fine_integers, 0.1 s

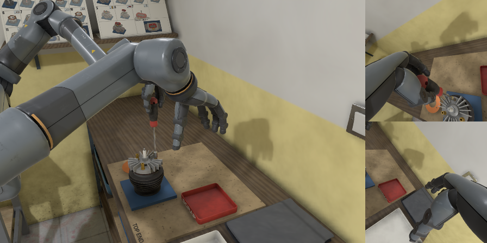R 514 -335 418, 0 1 -100, 94 35 0, 96, tips 17 -13 122, 29 106 123, 6 107 125, -18 107 121. L 549 14 353, -1 1 -100, -81 -58 0, 38, tips 16 -20 124, 26 -76 125, 6 -73 124, -13 -41 60. Base. Camera 223 -862 738, 40 81 -43, 89 -45 -2
51374,-33469,41821,-17866,-25821,-110,9600,1691,-1277,12192,2906,10600,12348,560,10705,12459,-1798,10687,12106,54899,1443,35274,-27904,14366,123,3830,1638,-1957,12351,2617,-7582,12482,560,-7291,12435,-1332,-4109,6037,0,0,0

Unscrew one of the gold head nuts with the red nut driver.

51455,-33509,41760,-17872,-25815,-95,9600,1682,-1267,12194,2905,10594,12350,560,10698,12462,-1797,10677,12109,54939,1382,35239,-23251,21221,42,4010,1656,-1849,12347,2607,-7527,12484,560,-7464,12473,-1332,-4010,6575,1,-1,0
